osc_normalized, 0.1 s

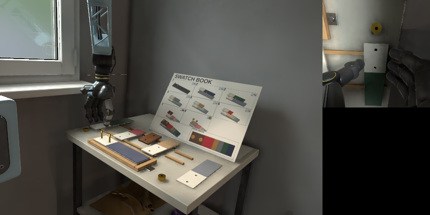R 761 387 840, -1 0 -100, 17 99 0, 52, tips 0 -39 176, 30 37 178, 0 37 178, -30 37 178. Camera 70 -338 1158, 83 50 -24, 53 -84 9

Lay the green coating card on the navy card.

[-0.001, -0.001, -0.010, 0.000, 0.000, 0.000, 0.31, 0.000, 0.000, 0.000, 0.000, 0.000, 0.000, 0.000, 0.000, 0.000, 0.000, 0.000, 0.000]
